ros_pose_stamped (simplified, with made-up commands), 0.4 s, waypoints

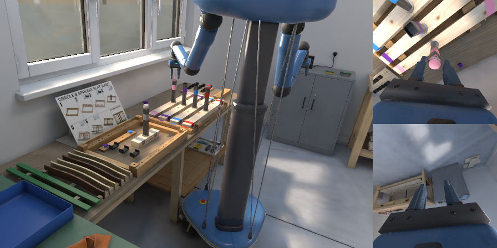R 386 -473 363, 44 -38 -81, 65 76 0, 44. L 565 378 233, -1 0 -100, -25 97 0, 42. Base. Camera -1474 409 790, 91 -6 -41, -4 -100 7
right_pose: {position: {x: 0.3864, y: -0.4732, z: 0.3627}, orientation: {x: 0.331, y: 0.893, z: -0.106, w: 0.286}}
right_gripper: {position: 0.0436}
left_pose: {position: {x: 0.5655, y: 0.3784, z: 0.2328}, orientation: {x: 0.127, y: -0.992, z: 0.001, w: 0.003}}
left_gripper: {position: 0.0424}
base: {forward: 0.0000, left: 0.0000, turn_left: 0.000}

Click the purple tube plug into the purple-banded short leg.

right_pose: {position: {x: 0.3861, y: -0.4734, z: 0.3626}, orientation: {x: 0.331, y: 0.893, z: -0.106, w: 0.286}}
left_pose: {position: {x: 0.5750, y: 0.4080, z: 0.2601}, orientation: {x: 0.167, y: -0.986, z: -0.005, w: -0.012}}
base: {forward: -0.0001, left: 0.0001, turn_left: 0.000}
